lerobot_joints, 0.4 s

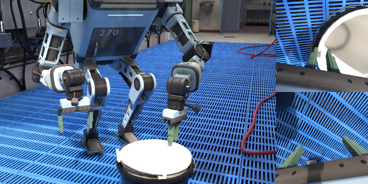R joints 30 18 -6 122 16 -102 15, 384 -283 286, 0 0 -100, 0 -100 0, 110. L joints 92 11 -69 67 46 -76 79, 604 49 265, 4 -9 -100, 46 -88 10, 24. Torso joints 46. Camera 1604 -559 761, -88 40 -26, 41 91 0
{"right_j1.pos": 30.3, "right_j2.pos": 18.2, "right_j3.pos": -6.0, "right_j4.pos": 121.9, "right_j5.pos": 15.6, "right_j6.pos": -101.7, "right_j7.pos": 14.7, "right_grip.pos": 100, "left_j1.pos": 91.7, "left_j2.pos": 10.7, "left_j3.pos": -68.5, "left_j4.pos": 66.9, "left_j5.pos": 46.2, "left_j6.pos": -75.7, "left_j7.pos": 78.5, "left_grip.pos": 22, "t1.pos": 45.8}

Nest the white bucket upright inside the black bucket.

{"right_j1.pos": 30.3, "right_j2.pos": 18.2, "right_j3.pos": -6.0, "right_j4.pos": 121.9, "right_j5.pos": 15.6, "right_j6.pos": -101.7, "right_j7.pos": 14.7, "right_grip.pos": 100, "left_j1.pos": 95.4, "left_j2.pos": 15.6, "left_j3.pos": -66.6, "left_j4.pos": 80.5, "left_j5.pos": 49.7, "left_j6.pos": -85.9, "left_j7.pos": 83.5, "left_grip.pos": 22, "t1.pos": 45.8}
